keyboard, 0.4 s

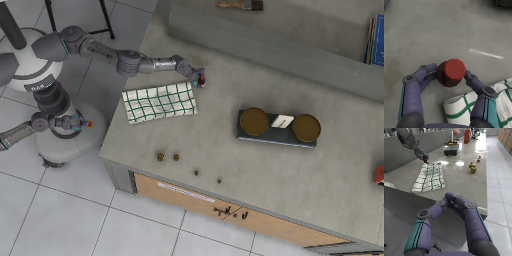R -273 1657 531, 94 31 11, 11 0 -99, 0, tips 0 -2 96, 8 1 97, -8 2 96. L 191 1732 759, 61 79 -7, -12 0 -99, 36, tips 0 27 96, 8 -20 97, -8 -20 97. Camera 2622, 8 95 30, 100 -9 0

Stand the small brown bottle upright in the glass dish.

L> x21 thumb 0 0 -1 index 0 6 0 middle 0 0 -1
